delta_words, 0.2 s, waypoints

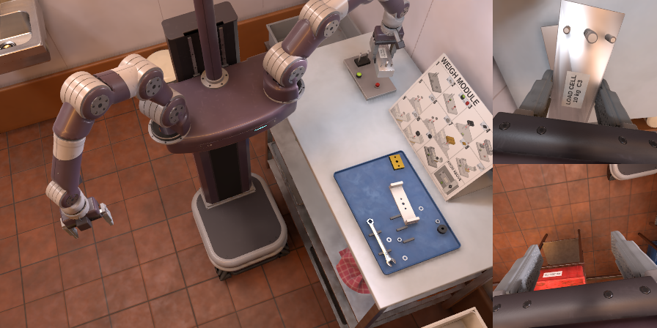R -501 1252 523, 0 100 0, 93 0 37, 94. L 453 1319 1223, -1 100 -1, -100 -1 -4, 56. Base. Camera 1496, -4 87 50, 100 4 0

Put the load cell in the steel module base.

R right 0 L right 8 up 6 away 29 ccw 9 close 10 B500500500
